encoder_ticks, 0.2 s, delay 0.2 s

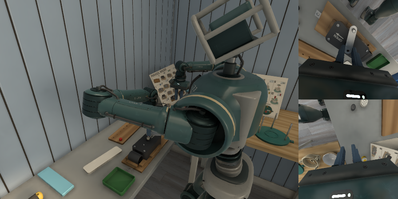R joints 91 81 -88 130 -87 92 -40, 327 -315 1028, -1 0 -100, 100 0 -1, 21. L joints 97 19 -105 116 -90 76 -56, 338 20 968, 0 0 -100, -47 88 0, 21. Torso joints 446. Base. Camera -48 632 1494, 48 -76 -43, -84 -54 1
3086,2968,1046,3532,1053,3097,1588,21,3147,2262,852,3366,1023,2909,1411,21,446,0,0,2048

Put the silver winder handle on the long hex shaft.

3082,2968,1043,3533,1049,3093,1589,21,3143,2258,839,3352,1022,2895,1428,0,449,0,0,2048
